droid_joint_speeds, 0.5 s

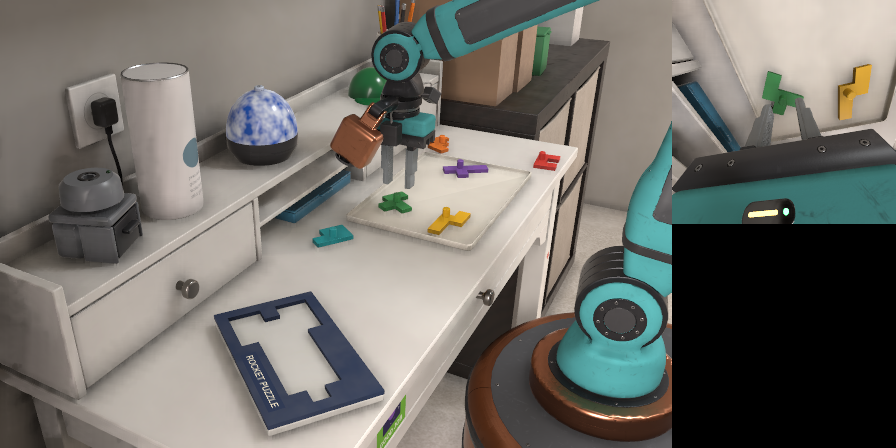R joints -6 -16 132 0 64 -81, 454 39 57, 0 0 -100, -100 6 0, 32. Camera 18 1093 558, 42 -78 -46, -89 -46 -1

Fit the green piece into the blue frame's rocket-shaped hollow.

[0.00, 0.03, 0.06, 0.00, -0.09, -0.02, 0.71]
